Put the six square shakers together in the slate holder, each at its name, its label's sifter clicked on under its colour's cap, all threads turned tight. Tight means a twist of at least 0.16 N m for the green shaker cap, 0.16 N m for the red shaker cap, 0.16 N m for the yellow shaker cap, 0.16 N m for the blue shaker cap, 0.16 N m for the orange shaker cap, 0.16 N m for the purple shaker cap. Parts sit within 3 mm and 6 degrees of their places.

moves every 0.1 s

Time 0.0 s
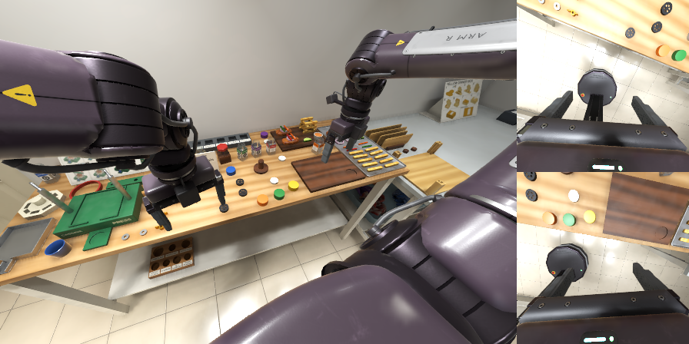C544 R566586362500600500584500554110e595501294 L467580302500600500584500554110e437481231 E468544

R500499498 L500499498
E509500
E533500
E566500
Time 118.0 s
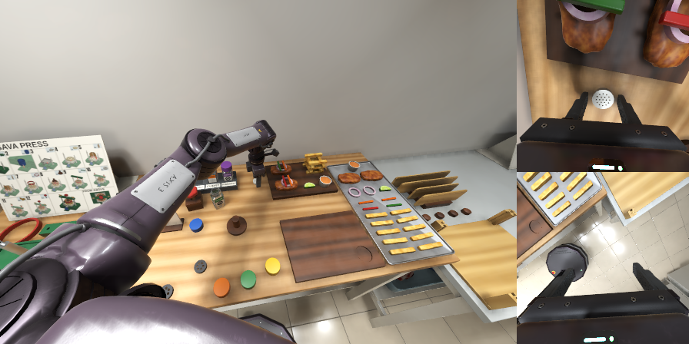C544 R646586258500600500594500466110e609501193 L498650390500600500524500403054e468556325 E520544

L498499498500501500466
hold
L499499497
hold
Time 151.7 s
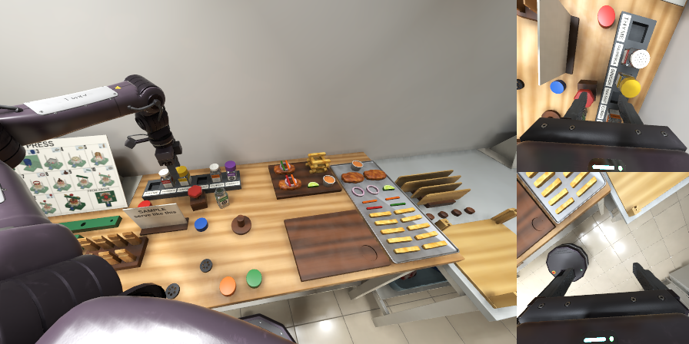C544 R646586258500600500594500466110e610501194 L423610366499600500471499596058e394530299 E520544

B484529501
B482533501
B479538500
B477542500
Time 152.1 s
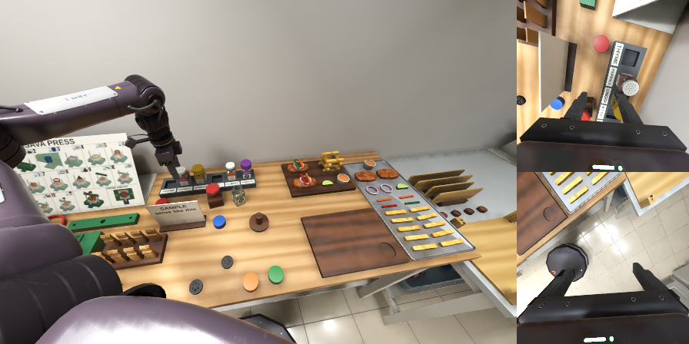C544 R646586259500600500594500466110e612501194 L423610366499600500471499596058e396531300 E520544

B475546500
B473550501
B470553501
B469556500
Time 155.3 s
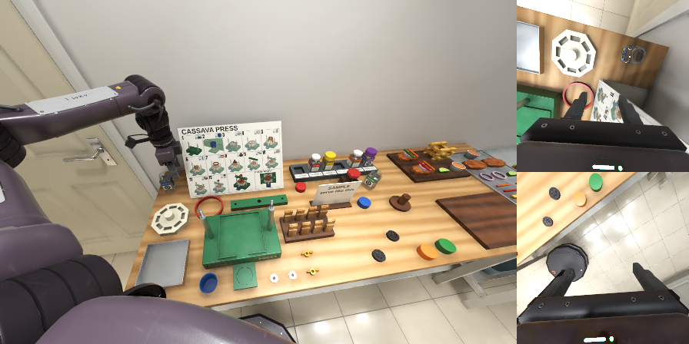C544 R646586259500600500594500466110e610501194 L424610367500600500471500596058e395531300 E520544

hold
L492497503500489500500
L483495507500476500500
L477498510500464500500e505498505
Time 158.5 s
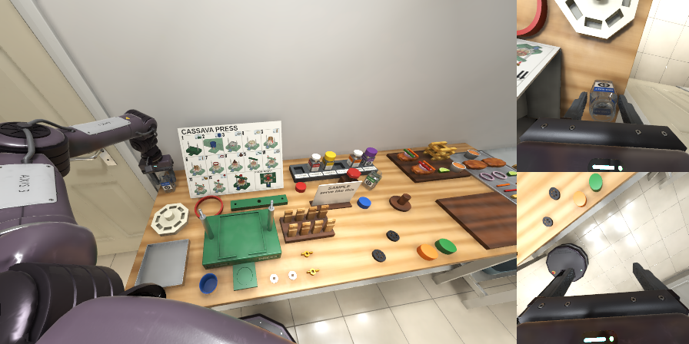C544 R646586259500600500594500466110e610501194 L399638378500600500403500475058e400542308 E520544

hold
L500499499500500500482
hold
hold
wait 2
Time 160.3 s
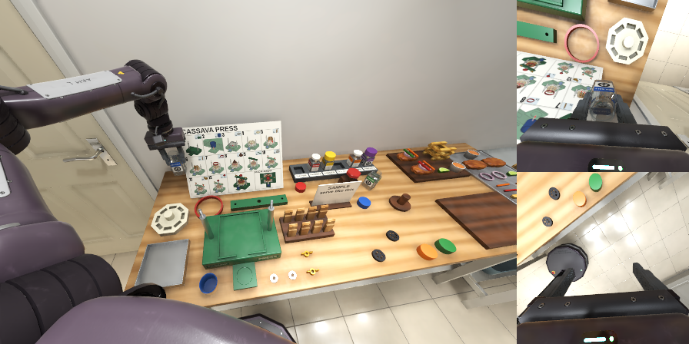C544 R646586259500600500594500466110e610501194 L427602370500600500403500475043e399524303 E520544

L557495481
L554496482
L546497485
L537498487
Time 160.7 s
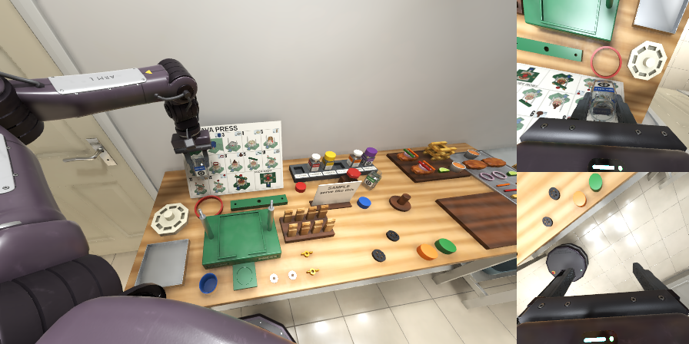C544 R646586259500600500594500466110e610501194 L450601363499600500403499475043e405521306 E520544

L526498491e514493507
L517498494
L508499496
L501500498
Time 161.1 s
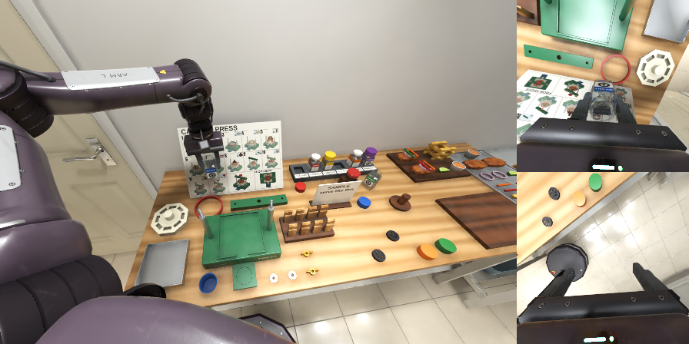C544 R646586259500600500594500466110e609501194 L459600360500600500403500475043e408519308 E520544

hold
hold
hold
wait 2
L499500500
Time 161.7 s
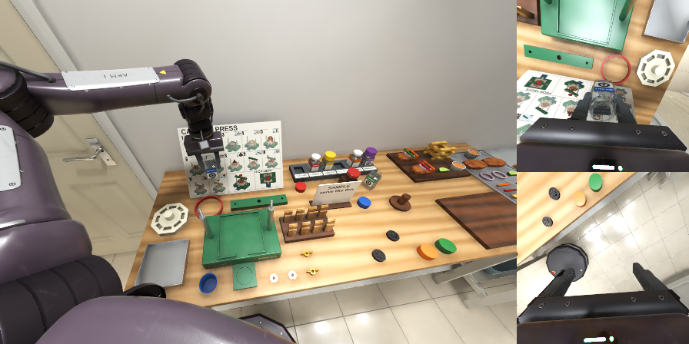C544 R646586259500600500594500466110e610501194 L459600361500600500403500475043e408519308 E520544

hold
hold
L499499499
hold
B501498500
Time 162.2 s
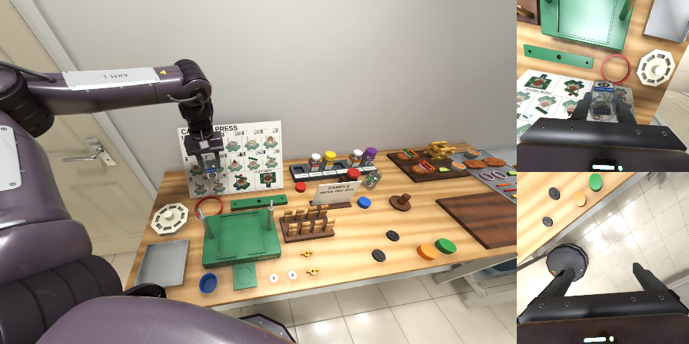C544 R646586259500600500594500466110e610501194 L459600361500600500403500475043e408519308 E520544

B504493499
B509486497
B514478496
B519470494
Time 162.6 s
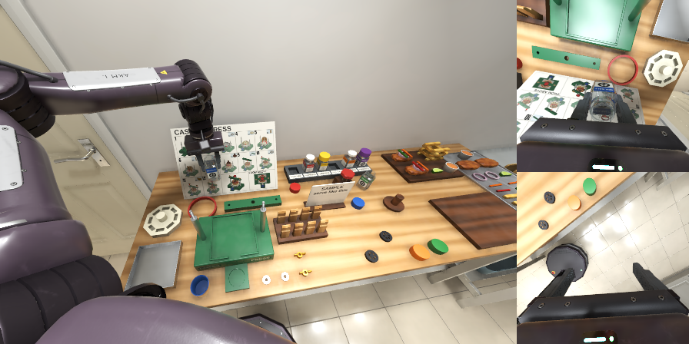C544 R647585259500600500594500466110e609501194 L460600361501600500403501475043e408519308 E520544

B523463493
B526458492
B529453492
B532449490
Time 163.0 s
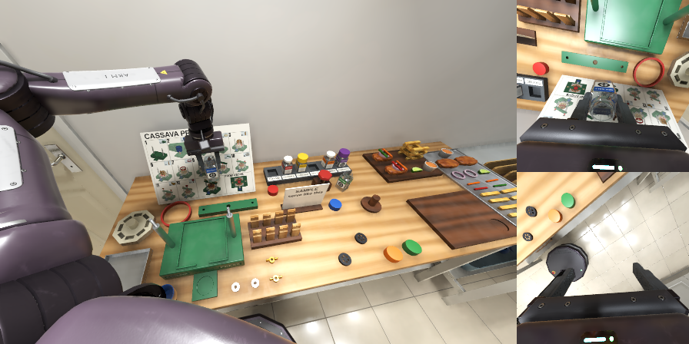C544 R647586259500600500594500466110e607501194 L459600361500600500403500475043e405519307 E520544

B533446490
B534443489
B536441489
B536442489
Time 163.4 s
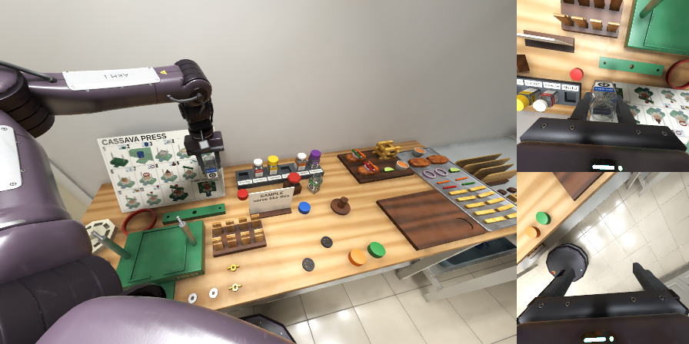C544 R646586259500600500594500466110e606501194 L459600361500600500403500475043e404519307 E520544

B536443489
B534444489
B533447490
B530451491
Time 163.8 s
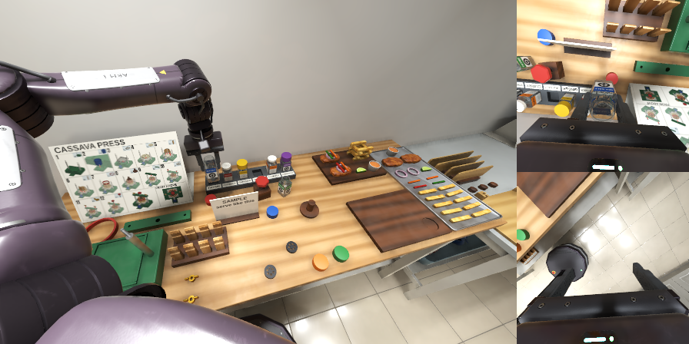C544 R646586258500600500594500466110e606501193 L459600361500600500403500475043e404519307 E520544

B528455492
B525460493
B521466494
B516473495
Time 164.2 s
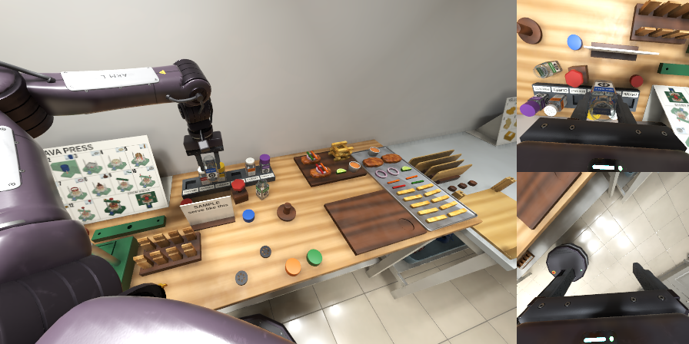C544 R646586258500600500594500466110e607501193 L458600361500600500403500475043e405519307 E520544

B512481496
B508488497
hold
hold
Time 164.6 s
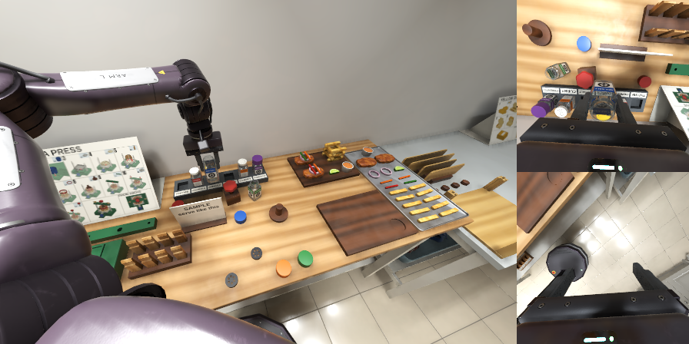C544 R646586258500600500594500466110e608501193 L458600361500600500403500475043e407519307 E520544

hold
hold
hold
hold
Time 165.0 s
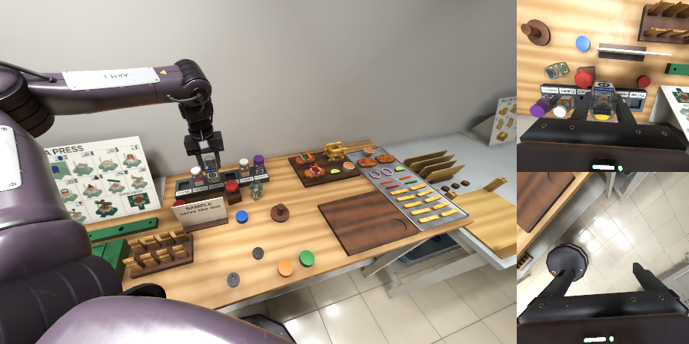C544 R646586259500600500594500466110e610501194 L459600361500600500403500475043e408519308 E520544

hold
hold
hold
L500489506500509500500
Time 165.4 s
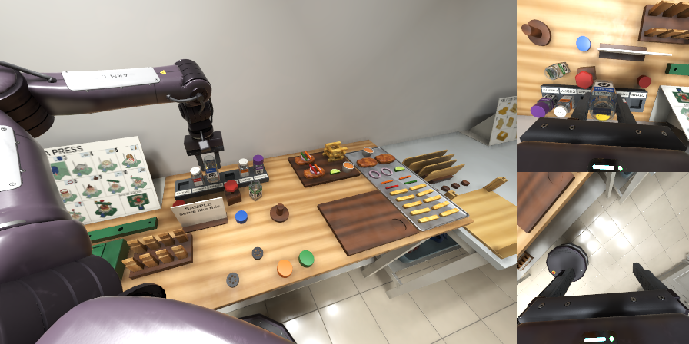C544 R646586259500600500594500466110e610501194 L459600361500600500403500477043e408519308 E520544

L503480515500519500500e520483504
L508481529500530500500e535478509
L511488542500540500500e547484516
L512501546500544500500e550498521
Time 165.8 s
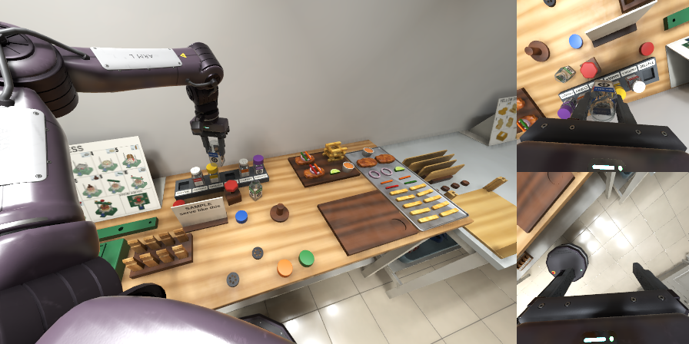C544 R646586259500600500594500466110e609501194 L463593376500600499404500527043e422512312 E520544

L511514543501545500500
L507528534501546500500e535520520
L504538523501546499500e523528519
L501546514501542499500e512534517
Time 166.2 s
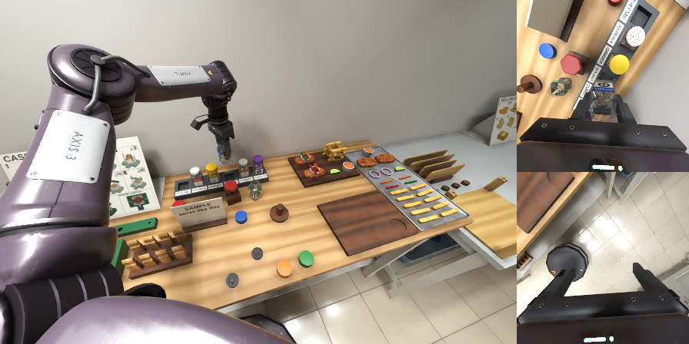C544 R646586258500600500594500466110e609501193 L466606390500600500442500582043e437519320 E520544

L500549508501537499500e507537515
L499545503500526500500e503533510
L499537500500514500500e503527507
L499525499e503520505
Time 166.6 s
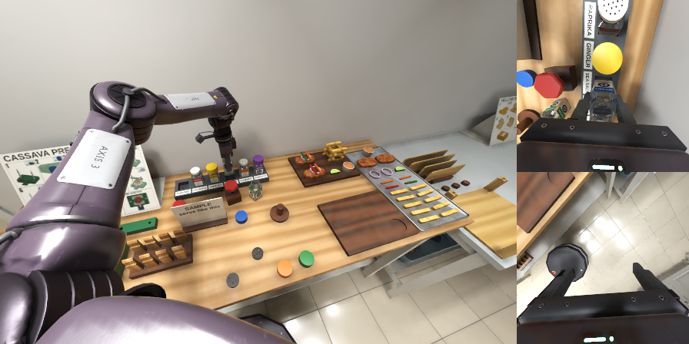C544 R646586258500600500594500466110e609501193 L466625391500600500472500596043e438532324 E520544

L499515498500501500500e503514503
L499507498
hold
hold
hold
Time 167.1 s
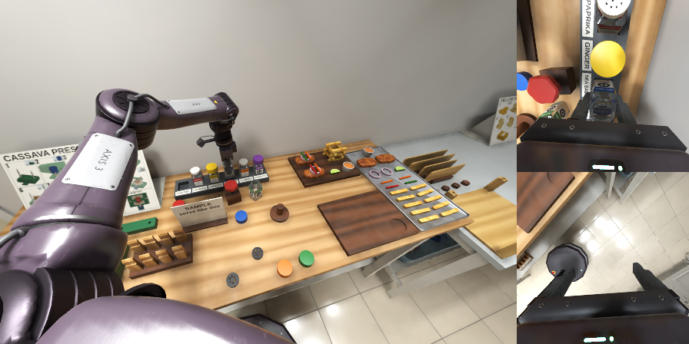C544 R646585258500600500594500466110e609501193 L466628391500600500472500596043e438536325 E520544

hold
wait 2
L499501499
L498504499
L498508499
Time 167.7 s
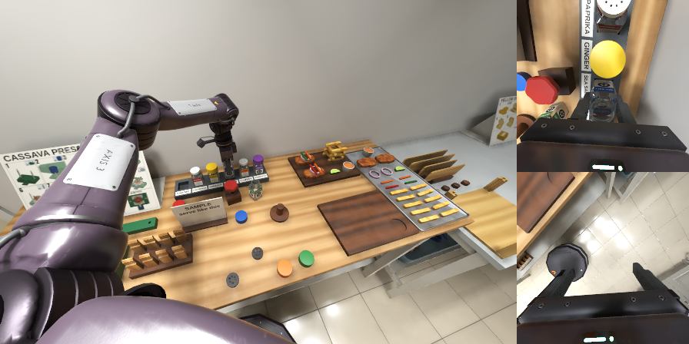C544 R646585258500600500594500466110e609501193 L466629392500600500472500596043e438536325 E520544

L499511499
L500511499
L499510498
L499507499e501510502
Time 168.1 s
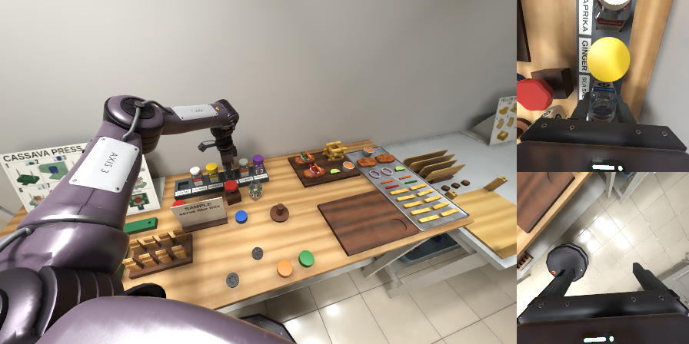C544 R646586258500600500594500466110e609501193 L466634391500600500472500596043e438539326 E520544

L499505499e501510502
L498503498
hold
hold
L499500499500501500515
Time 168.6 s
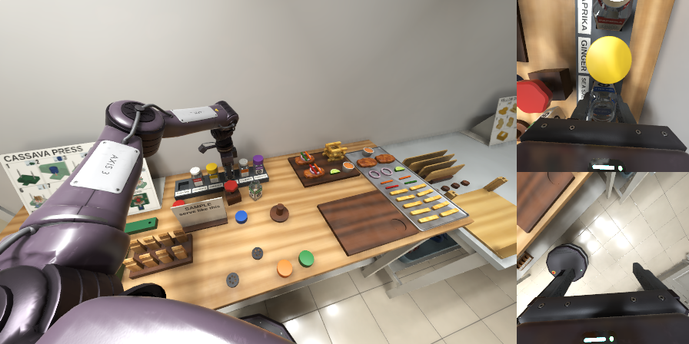C544 R646586258500600500594500466110e609501193 L466635392500600500472500596043e438541326 E520544

hold
L499500499500500500500
hold
hold
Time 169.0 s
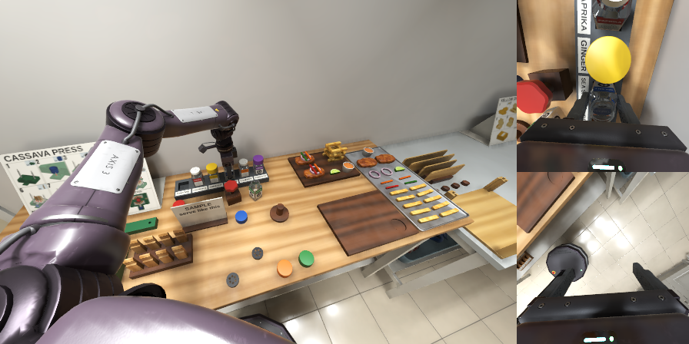C544 R646586259500600500594500466110e609501194 L466635392500600500473500596058e438541326 E520544

hold
L499491498
L499475498
L499458498
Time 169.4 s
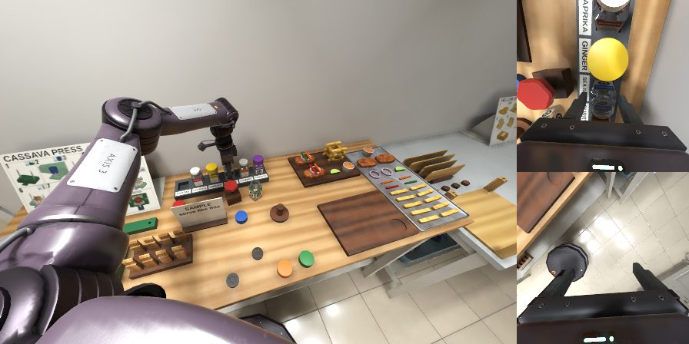C544 R646586258500600500594500466110e609501193 L466631391500600500473500596058e437539325 E520544

L500444498
L512453489500496500500
L532479473500488500500
L545503463500481500500e502495499
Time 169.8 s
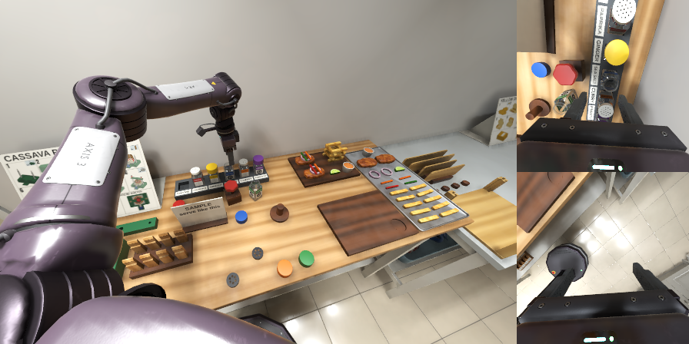C544 R646586258500600500594500466110e609501194 L473613387500600500465500594058e435530324 E520544

L548512462500478500500e508499501
L544514465499480500500e513500502
L536514470499484500500e515502503
L525513478500490499500
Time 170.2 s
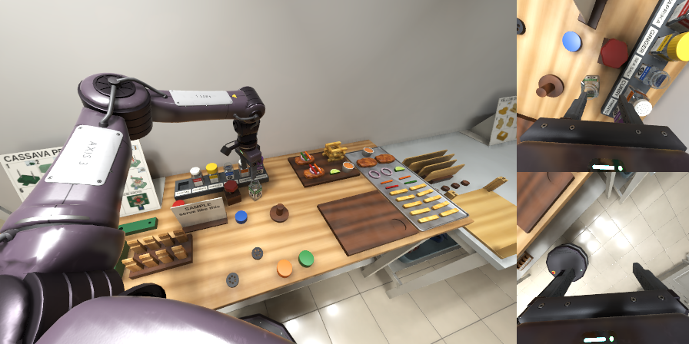C544 R646586259500600500594500466110e609501194 L492619372499600500440500580058e439529324 E520544

L515512486500496499500
L506509493
L501504497
hold
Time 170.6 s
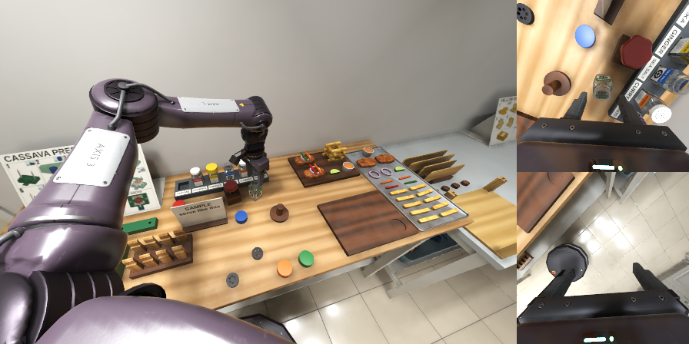C544 R646586259500600500594500466110e609501193 L497623368500600500437500577058e440531325 E520544

hold
L499510499500499500500
L500522499
L500529499
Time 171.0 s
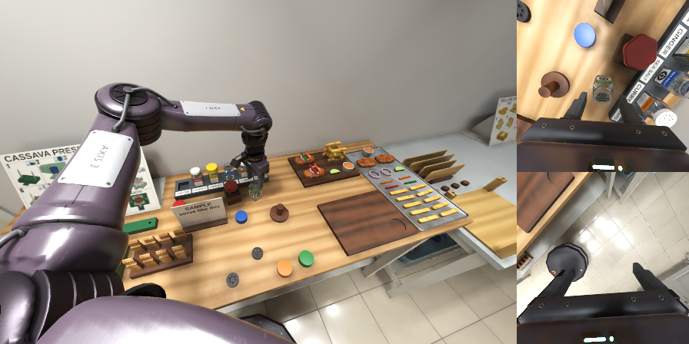C544 R646586259500600500594500466110e609501194 L497628368500600500436500577058e441534326 E520544

L499527500
L498521500
L498513499
L499506499
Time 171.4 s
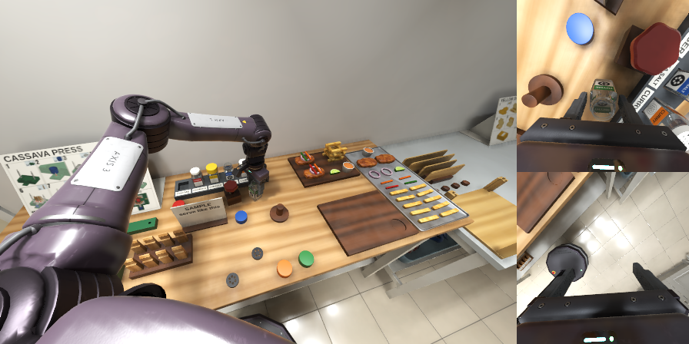C544 R646586258500600500594500466110e609501193 L497637368500600500436500577058e443539326 E520544

hold
hold
L498499499
hold
L498499499500500500482
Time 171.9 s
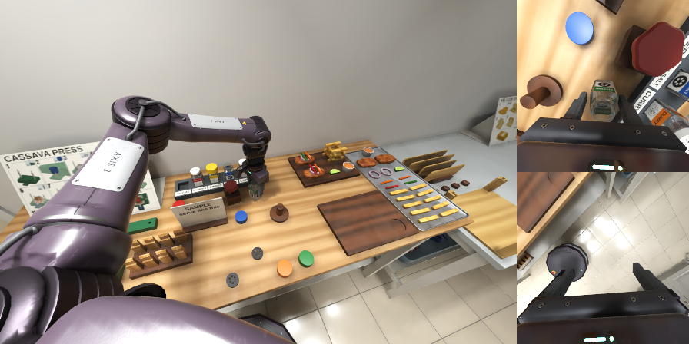C544 R646586259500600500594500466110e609501193 L497638368500600500436500577058e442539326 E520544

hold
hold
hold
hold
L499500499500500500495
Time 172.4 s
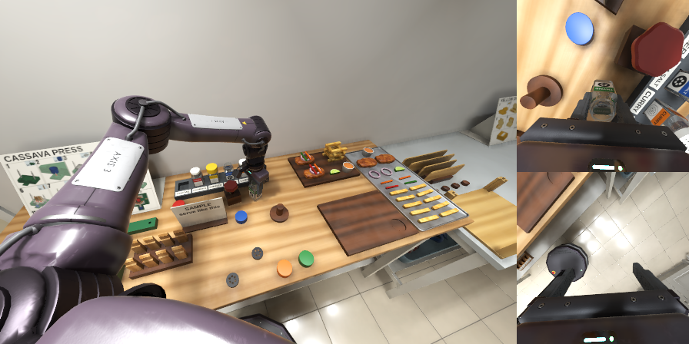C544 R646586259500600500594500466110e609501194 L497638368500600500436500577044e443539326 E520544

L499497499
L499484499
L499468500
L499452499
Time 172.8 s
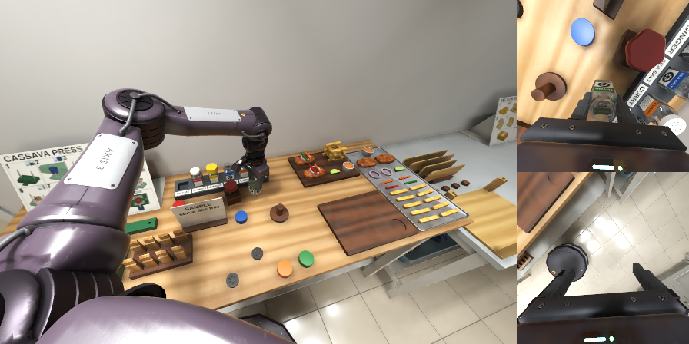C544 R646586258500600500594500466110e609501193 L497628368500600500436500577043e441536326 E520544

L496442499e496469492
L483445501500501500500e491464488
L467457502500504500500e481472487
L450473505500506500500e469486488
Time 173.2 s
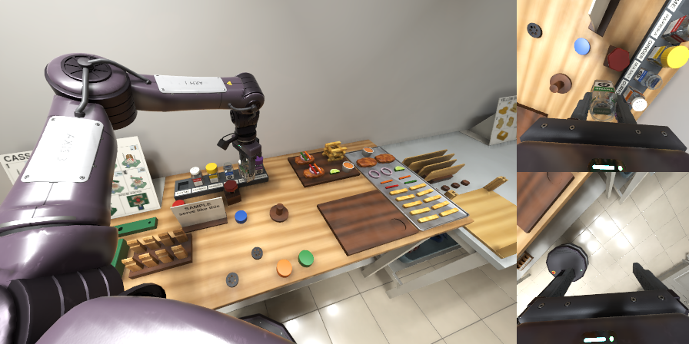C544 R646586259500600500594500466110e609501194 L487607369500600501439499579043e435522321 E520544

L438486507500507500500e464494488
L434493507499509500500e464497486
L434493507500510500500e467499486
L435491507500510500500e470500485
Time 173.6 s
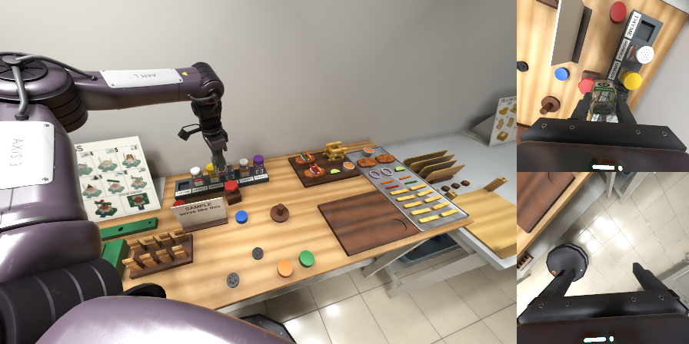C544 R646586259500600500594500466110e610501193 L460603372501600500451500587043e418520314 E520544

L436491506500510500500e475501486
L436492506500510501500e479501487
L436493507500510501500
L437500507500509501500
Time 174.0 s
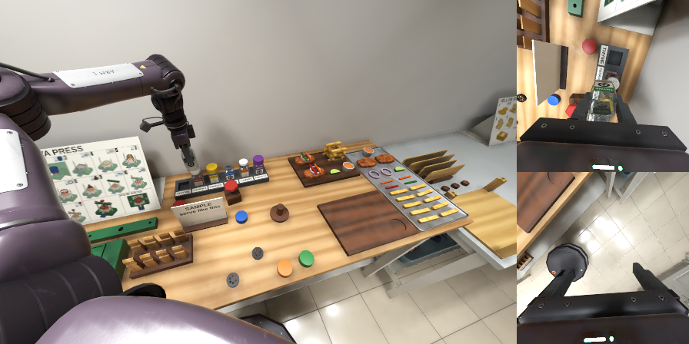C544 R646586259500600500594500466110e610501194 L432600376501600500464500593043e407521307 E520544

L441512506500508500500
L458532503500507500500
L477548501501505501500e493524504
L492549500501502501500e495528506
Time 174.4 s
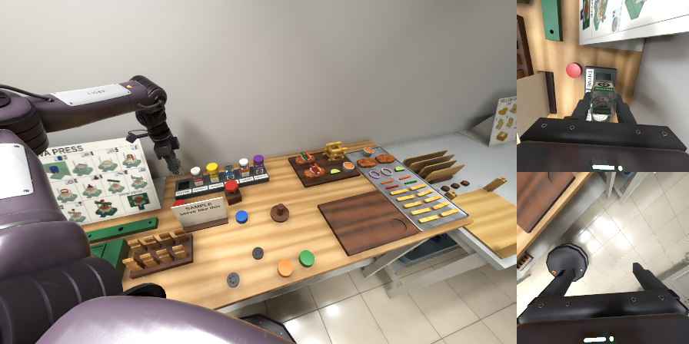C544 R647585259500600500594500466110e610501194 L416616377500600500472500596043e402528306 E520544

L499541499e499523507
L500529499e501517506
L501517499e501513504
L500507498
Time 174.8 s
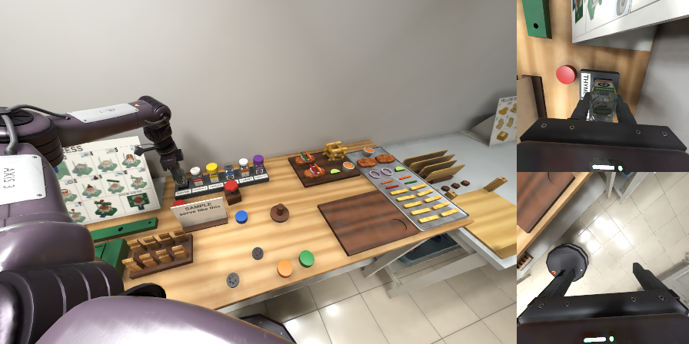C544 R646586259500600500594500466110e610501194 L416628377500600500472500596043e401536308 E520544

L500501498
hold
hold
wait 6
L501499499
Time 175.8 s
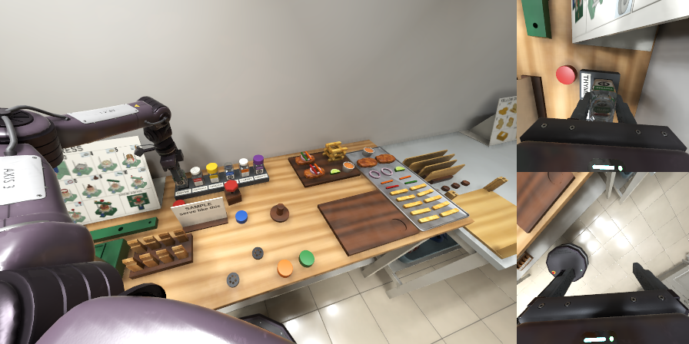C544 R646585259500600500594500466110e610501194 L416628377500600500472500596043e401536308 E520544

hold
hold
hold
L499502498
L499505498
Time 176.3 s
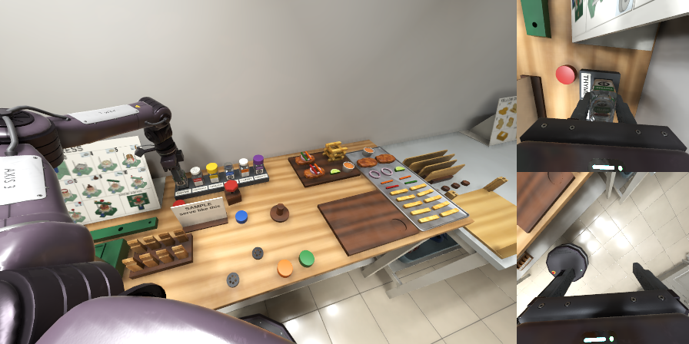C544 R646585259500600500594500466110e610501194 L416628377500600500472500596043e401536308 E520544

L499508498
L499510498
L499510498
L499509499
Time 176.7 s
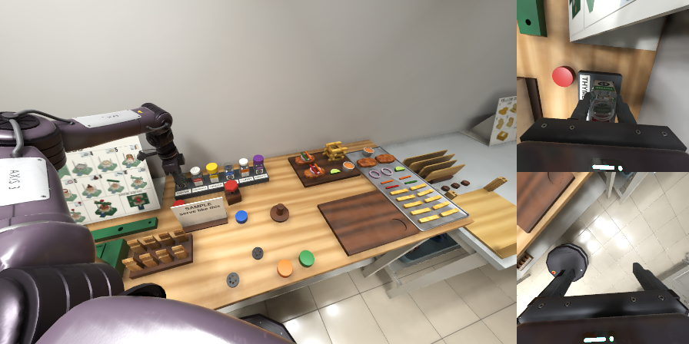C544 R646585259500600500594500466110e610501194 L416632377500600500472500596043e401538308 E520544

L499507499e503507504
L499505499e502507503
L499504499e502504502
hold
